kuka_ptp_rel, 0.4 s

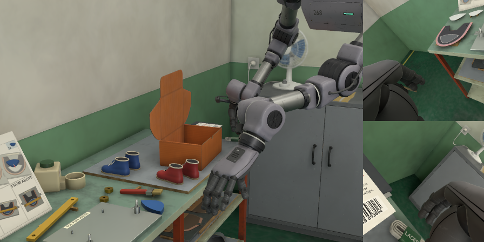R joints -50 38 93 10 -72 150, 4 -584 83, 0 1 -100, -67 -74 0, 45, tips 15 17 124, 23 77 126, 5 77 125, -13 77 122, -34 78 109. L joints 38 -6 46 -7 -47 5, 688 212 197, 0 0 -100, -100 0 0, 96, tips 15 12 123, 26 -105 124, 5 -106 125, -16 -106 122, -40 -102 103. Torso joints 698. Base. Camera 1360 1037 686, -53 -80 -26, -83 55 -1

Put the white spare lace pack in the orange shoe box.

R: PTP_REL {A1 1.61, A2 -1.24, A3 -2.41, A4 -0.89, A5 0.95, A6 -1.15}
R: GRIP(45.2)
L: PTP_REL {A1 0.02, A2 -0.05, A3 -0.08, A4 -0.04, A5 0.06, A6 0.06}
